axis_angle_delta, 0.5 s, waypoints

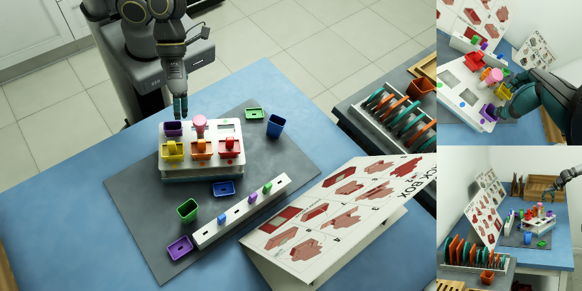R 408 -72 208, -1 -2 -100, 88 -48 1, 46, tips 13 10 105, 18 69 106, 3 69 106. Base. Camera 817 -258 785, -40 29 -87, 56 83 2

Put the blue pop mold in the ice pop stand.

position: 5.6 12.5 0.9; rotation: -0.22 0.08 0.97 29.8; gripper: 5.5; thumb: 0.0 -0.4 0.0; index: 0.0 0.5 0.0; middle: 0.0 0.5 0.0
base: 0.0 0.0 0.0
